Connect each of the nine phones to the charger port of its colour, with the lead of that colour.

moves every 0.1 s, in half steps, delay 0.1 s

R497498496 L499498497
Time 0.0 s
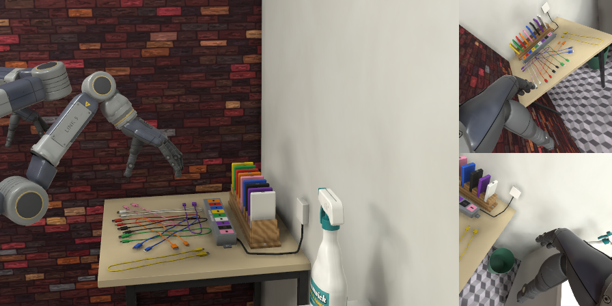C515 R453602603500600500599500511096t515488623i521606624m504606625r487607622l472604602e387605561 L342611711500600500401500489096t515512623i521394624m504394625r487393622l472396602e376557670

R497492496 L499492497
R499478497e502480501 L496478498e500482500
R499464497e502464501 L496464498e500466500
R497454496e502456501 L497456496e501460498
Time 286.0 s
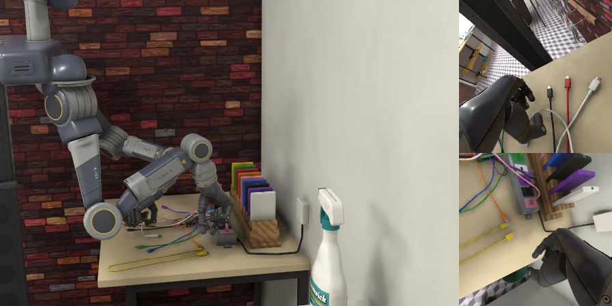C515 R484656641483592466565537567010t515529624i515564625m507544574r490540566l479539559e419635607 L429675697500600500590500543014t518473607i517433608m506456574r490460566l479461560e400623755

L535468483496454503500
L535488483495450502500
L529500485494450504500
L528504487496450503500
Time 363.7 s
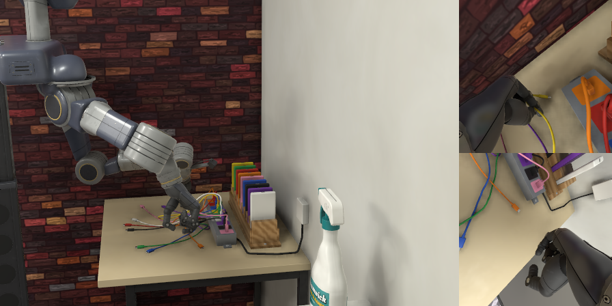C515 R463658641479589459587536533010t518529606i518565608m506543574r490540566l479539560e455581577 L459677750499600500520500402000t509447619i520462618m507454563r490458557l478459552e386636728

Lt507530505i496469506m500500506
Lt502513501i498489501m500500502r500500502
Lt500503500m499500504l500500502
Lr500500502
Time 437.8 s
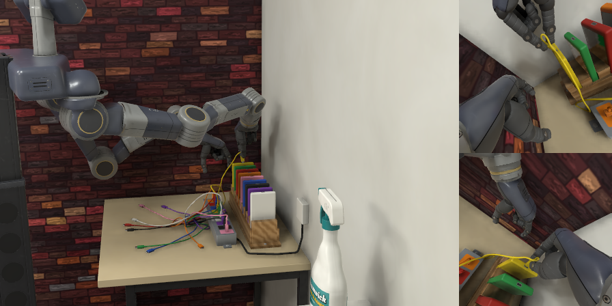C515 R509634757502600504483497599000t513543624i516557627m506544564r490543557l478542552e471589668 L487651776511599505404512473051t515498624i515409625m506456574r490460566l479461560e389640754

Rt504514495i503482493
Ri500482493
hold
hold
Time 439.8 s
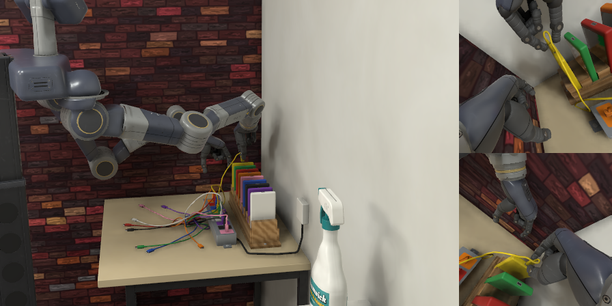C515 R509634757505599509481492598001t515534624i516558626m506543574r490541566l479539559e472593663 L487651776511599505404512473051t515498624i515409625m506456574r490460566l479461560e389640754

Rt500504500i501495500
Rt500504500i501495500
Rt500504499i500495498
Rt501510496i502488495m500500498r500500498l500500498
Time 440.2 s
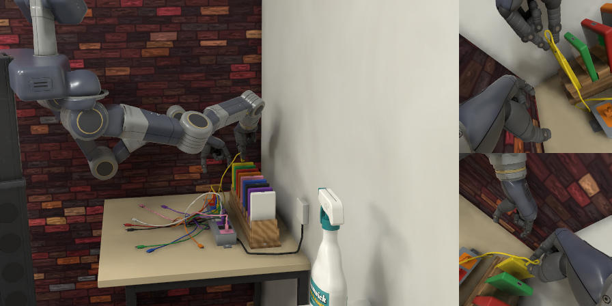C515 R509634757505599509481492598000t515537625i517555627m506543574r490541566l479539559e472593663 L487651776511599505404512473051t515498624i515409625m506456574r490460566l479461560e389640754

R498502499t502520493i504479491m500500497r500500497
R496504498t502520493m500500497l501500497
R497506496m500500497r500500497
R498510495m500500497r500500497l501501498
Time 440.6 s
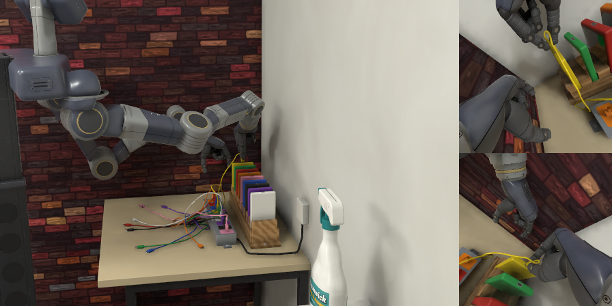C515 R509635757505599509480492598000t515538624i516554626m506543571r490541563l479539557e472593663 L487651776511599505404512473051t515498624i515409625m506456574r490460566l479461560e389640754

Ri504479491m500500497l500500498
R500510496m500500497r500500497l500500498
hold
Rm500500497r500501497l500501498
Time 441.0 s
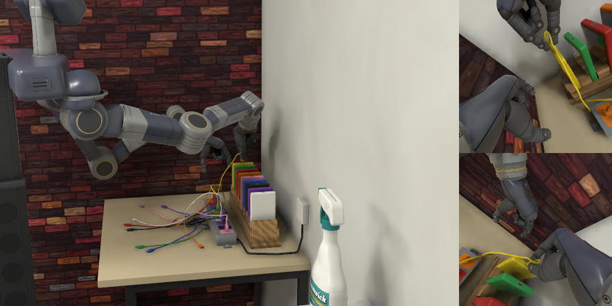C515 R509635757506599509480492598000t514539624i516554626m506543568r490540560l479540555e472593663 L487651776511599505404512473051t515498624i515409625m506456574r490460566l479461560e389640754

Rt503519493m500500497l500501498
Rt504526488i506472486r500501498
R502512496t504528487i506471485m500501498r500501498l500501498
R502516496i506470485
R501518494m500501499r499501499
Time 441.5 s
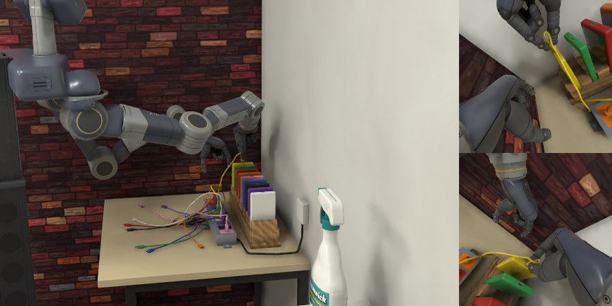C515 R509635757506599510480492598000t514539624i516554626m506544564r490542557l479541552e472593664 L487651776511599505404512473051t515498624i515409625m506456574r490460566l479461560e389640754

hold
R501518494
hold
hold
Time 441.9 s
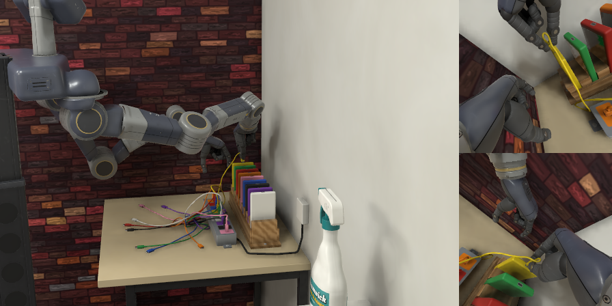C515 R509635757506599510481491598000t514540623i516555626m506545563r490542556l478541551e472593664 L487651776511599505404512473051t515498624i515409625m506456574r490460566l479461560e389640754

R502518492
Rt505530485i507466481r500501499
R503520490i508465480
R504522491
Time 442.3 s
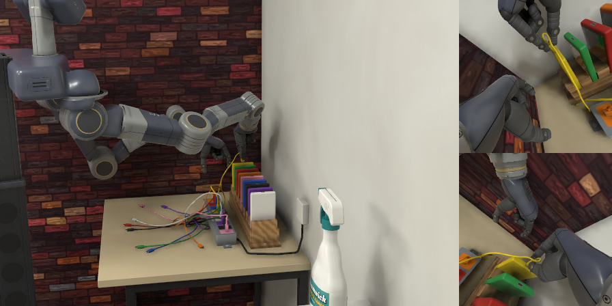C515 R509635757506599510480491598000t514540623i516555626m506545563r490543556l478541551e472593664 L487651776511599505404512473051t515498624i515409625m506456574r490460566l479461560e389640754

R504524491t505531484
R504526491
hold
hold
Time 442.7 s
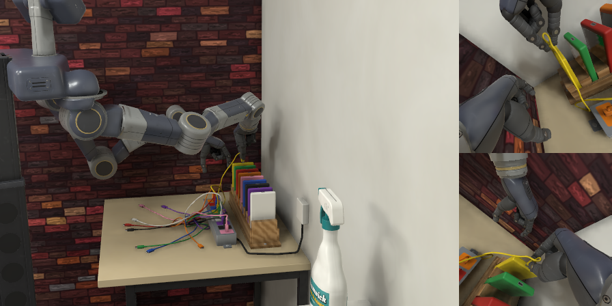C515 R509635757506599510480491598000t515541623i516555626m506545563r490543556l478541551e472594663 L487651776511599505404512473051t515498624i515409625m506456574r490460566l479461560e389640754

Rt505531483i508462478
R503526490t505532483i508461477
hold
R505528489
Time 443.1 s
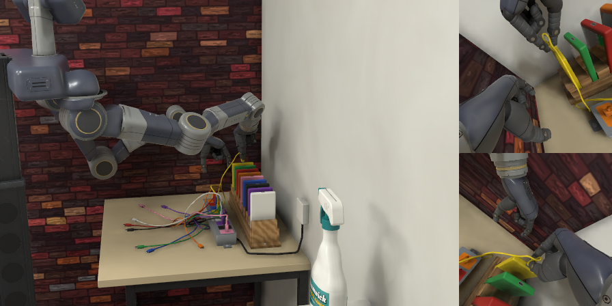C515 R509636757506599510480491598000t515542623i516556626m506545563r490543556l478541551e472594663 L487651776511599505404512473051t515498624i515409625m506456574r490460566l479461560e389640754

hold
R504530491
hold
hold
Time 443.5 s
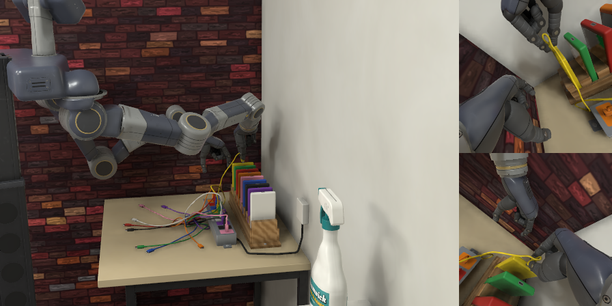C515 R509636757506599511480491598000t515542623i516556627m506545563r490543556l478541551e472594663 L487651776511599505404512473051t515498624i515409625m506456574r490460566l479461560e389640754

R505528489
hold
R506528487
hold
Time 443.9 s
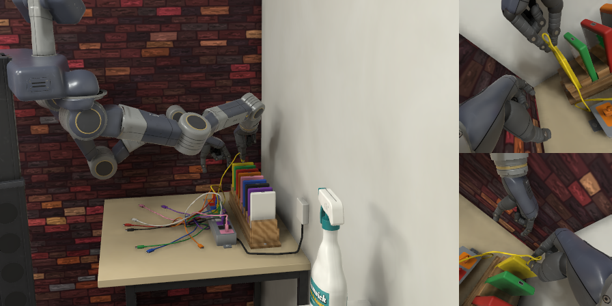C515 R509636757506599511480491598000t515543622i516556627m506545563r490543556l478541551e472594663 L487651776511599505404512473051t515498624i515409625m506456574r490460566l479461560e389640754

hold
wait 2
R504530487502500501500t506533481i509458474
R504530487508500502500i509457474
R506530487510500503500e501524479
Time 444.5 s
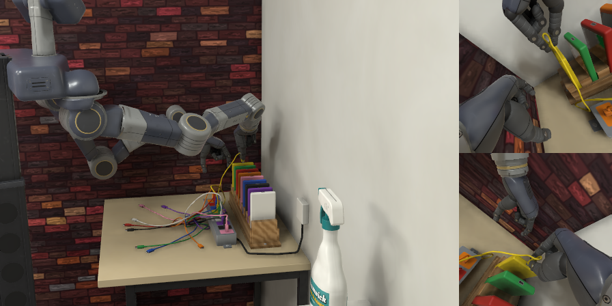C515 R509636756506599512480489597000t515543622i516557627m506545563r490543556l478541551e472595662 L487651776511599505404512473051t515498624i515409625m506456574r490460566l479461560e389640754

R505530489510500503500
R504532491505500503500
hold
hold
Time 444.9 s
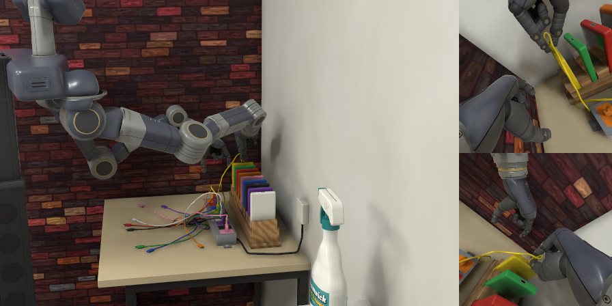C515 R509636756504598521480480596000t515546621i516559627m506545563r490543556l478541551e473599658 L487651776511599505404512473051t515498624i515409625m506456574r490460566l479461560e389640754

R501530494496500494500t506531481i510453471
R497530492498500486500t506532480i510452470
R497530492497502488500i510452469
R501530494497502496500i511451469
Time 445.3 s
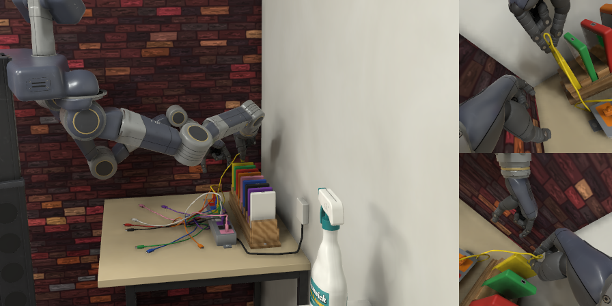C515 R509637756509597522479480596000t514547621i516560627m506545563r490543556l478541551e473600655 L487651776511599505404512473051t515498624i515409625m506456574r490460566l479461560e389640754

R511530496494500513500
R517528497491500524500
R512528497492500521500
R506528496
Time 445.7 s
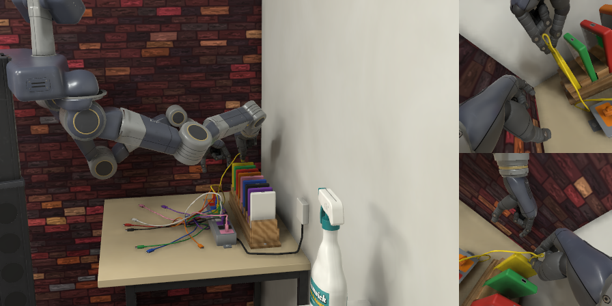C515 R510637756503598521481480596000t515549620i515562627m506545563r490543556l478541551e473598659 L487651776511599505404512473051t515498624i515409625m506456574r490460566l479461560e389640754

R499528493497500488500
R491528491499500475500
R493528492498500486500
R500524496496500503500
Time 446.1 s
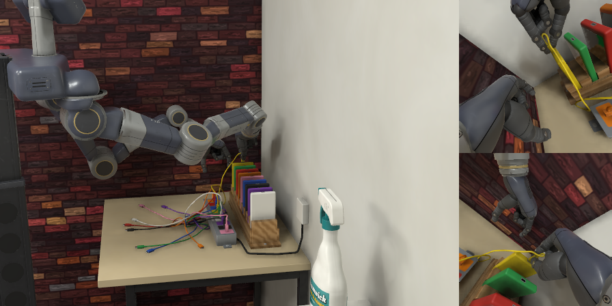C515 R510638755507597521480481596000t515550620i515562627m506545563r490543556l478541551e473600656 L487651776511599505404512473051t515498624i515409625m506456574r490460566l479461560e389640754

R502522496
R502522496496500503500
hold
hold
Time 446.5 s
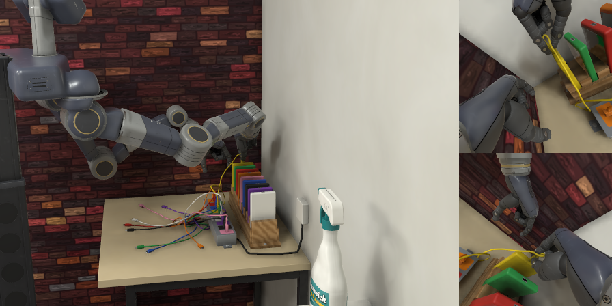C515 R510638756506597521480480596000t515550619i515562627m506545563r490543556l478541551e473600657 L487651776511599505404512473051t515498624i515409625m506456574r490460566l479461560e389640754

R500516500t505525485i510452473m500500501r500500501l500500501
R497508505t503508496i506470487m500498503r500500503l501499503
R498502508t501488503i501493496m500500506r500498507l501498507
R498498508t500481504i500503498m500499506r500498508l500498504
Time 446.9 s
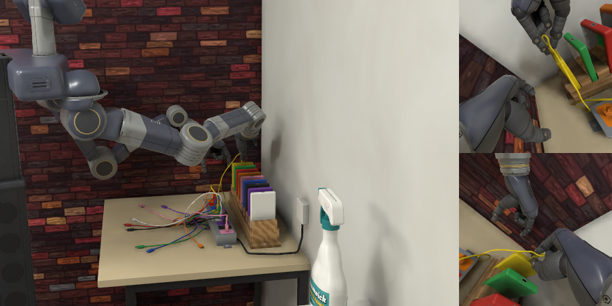C515 R510638756506598521480481596000t515548620i515561627m506544564r490543557l478541552e473600657 L487651776511599505404512473051t515498624i515409625m506456574r490460566l479461560e389640754

R497496505t500482504i500506499m500500505
R496492500t499486502i499508500m500500503r500499503l500500502
Rt500496501i500503500m500500503r500500502
Rt500501500
